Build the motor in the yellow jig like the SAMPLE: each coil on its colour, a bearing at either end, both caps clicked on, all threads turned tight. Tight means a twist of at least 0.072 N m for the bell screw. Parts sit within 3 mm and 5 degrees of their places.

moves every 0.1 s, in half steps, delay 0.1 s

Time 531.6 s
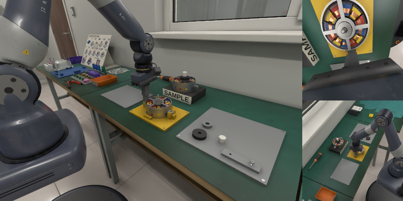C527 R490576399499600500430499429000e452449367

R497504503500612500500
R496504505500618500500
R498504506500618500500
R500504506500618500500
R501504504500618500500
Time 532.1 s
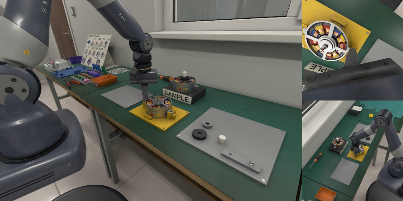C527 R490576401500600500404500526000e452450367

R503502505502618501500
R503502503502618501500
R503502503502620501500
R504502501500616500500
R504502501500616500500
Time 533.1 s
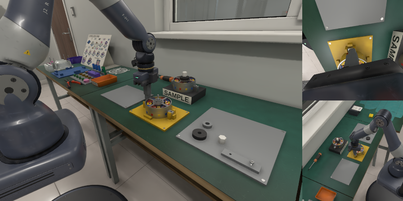C527 R493576402499600500567501574000e453451368

R500492500500520500500
R497492501501458498500
R497494503501410498500
R495498503500390500500
R494500500500386500500
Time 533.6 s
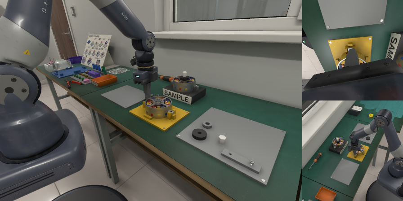C527 R492575402500600500548500588000e452450367

R492500499500382500500
R492498497500382500500
R493498496500386500500
R493500496500386500500
R496500494500384500500
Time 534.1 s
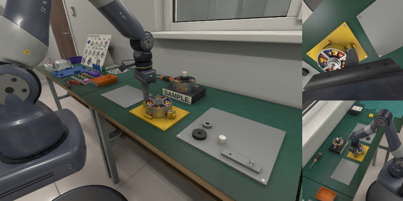C527 R490575402500600500437500578000e451449367

R496498494500382500500
R498498493500382500500
R499500491500384500500
R501500492500384500500
R501498492500384500500
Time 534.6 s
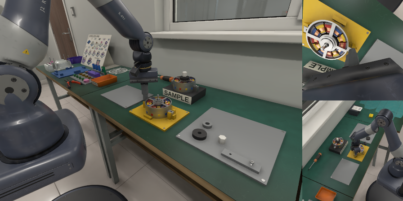C527 R490575400499600501400499491000e451449366

R503498492500384500500
R503500492500392500500
R501500496501434498500
hold
R501498498500496500500
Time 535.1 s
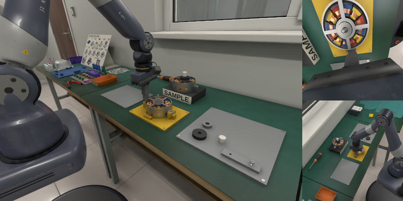C527 R490575399499600501440500420000e451449366

hold
hold
R498506499
R498512499500508500500
R497508501500548500500
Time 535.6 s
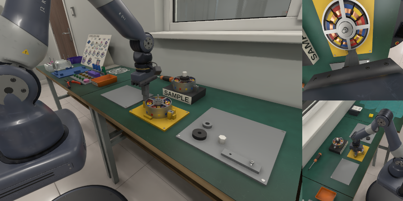C527 R490576399499600500440500420000e452449366

R497504503500592500500
R497504503500614500500
R498504506500618500500
R498504506500618500500
R501504504500616500500
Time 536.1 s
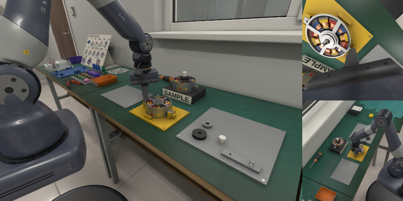C527 R490576401500600500400500494000e452450367

R501502504500618500500
R503502505502618501500
R503502503502616501500
R503502503502616501500
R504502501499616502500
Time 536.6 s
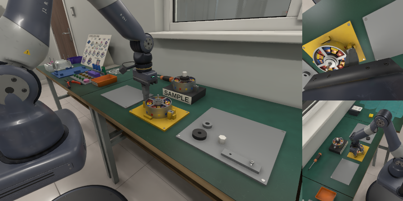C527 R491576402500600500449500586000e452450368

R504502501499616502500
R504502499500616500500
R507502498503618499500
R506502496503616499500
R506502496500610500500
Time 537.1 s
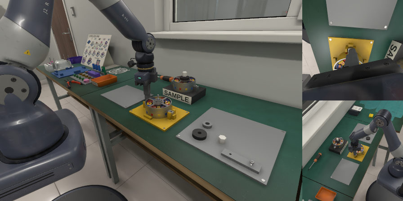C527 R492576402500600500560500580000e453451368

R503496497500570500500
R501492498500518500500
R498492499500456500500
R495494503500410500500
R495498503500390500500
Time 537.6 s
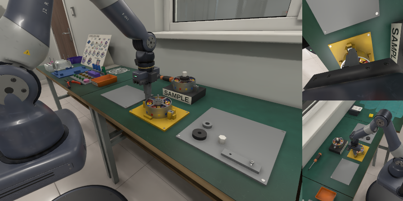C527 R492575402499600500557501582000e452450368

R494500500500384500500
R492500499500384500500
R492498499502384501500
R492498497502384501500
R496500494500386500500
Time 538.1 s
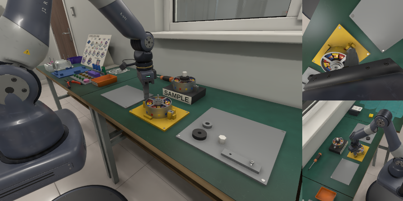C527 R491575402499600501454499589000e451450367

R496500494500386500500
R496500494500384500500
R496498492500384500500
R499498491500384500500
R501498492500384500500
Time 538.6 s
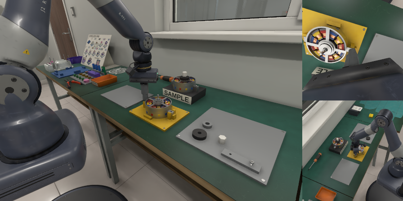C527 R490575401499600500400499501000e451449367

R501500492501386498500
R503500492501386498500
R504500493500392500500
R503504497500434500500
R501510498500484500500
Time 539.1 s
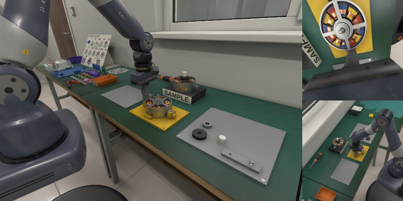C527 R491575399499600500437500422000e451449366

R497508501500544500500
R495504503500592500500
R496504505500612500500
R496504505500616500500
R498504506500618500500
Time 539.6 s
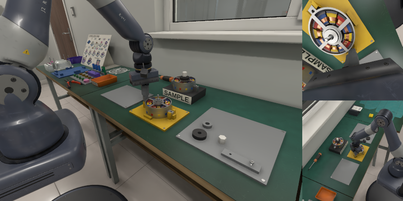C527 R490576400500600500404500474000e452450367

R498504506502616501500
R500502506502616501500
R501502504501616503500
R503502505501616503500
R505502504500620500500
